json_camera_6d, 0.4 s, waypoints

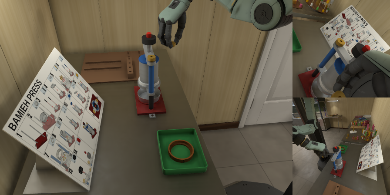R 106 -225 935, 1 79 61, -80 37 -48, 19, tips 20 37 148, 32 75 149, 8 75 149, -13 52 68. Camera 1408, -1 -79 -61
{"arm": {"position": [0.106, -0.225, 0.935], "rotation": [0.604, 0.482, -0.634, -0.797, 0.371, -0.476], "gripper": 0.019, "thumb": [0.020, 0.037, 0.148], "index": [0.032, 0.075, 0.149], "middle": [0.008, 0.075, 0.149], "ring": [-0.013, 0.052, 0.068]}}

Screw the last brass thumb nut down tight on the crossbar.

{"arm": {"position": [0.031, -0.263, 0.909], "rotation": [0.600, 0.483, -0.638, -0.800, 0.367, -0.474], "gripper": 0.005, "thumb": [0.021, 0.053, 0.143], "index": [0.030, 0.067, 0.147], "middle": [0.008, 0.067, 0.146], "ring": [-0.013, 0.052, 0.068]}}
